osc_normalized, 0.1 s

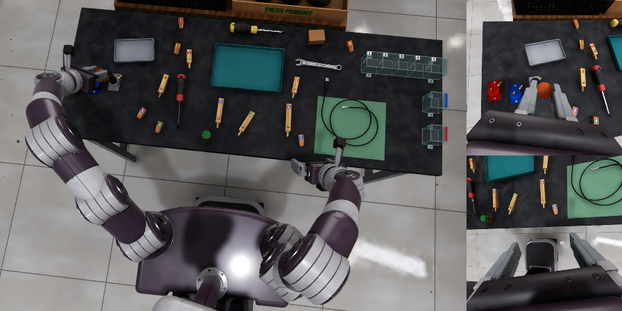R 301 -254 225, 36 20 -91, 13 -98 -16, 94. L 552 441 162, 56 -19 -81, -30 -95 1, 29. Base. Camera 134 -57 1201, 17 3 -98, 9 -100 -2

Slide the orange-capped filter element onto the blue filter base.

[0.000, 0.002, 0.001, 0.000, 0.000, 0.000, -1.00, 0.017, 0.116, -0.031, 0.003, -0.001, 0.046, 0.53, 0.000, 0.000, 0.000]
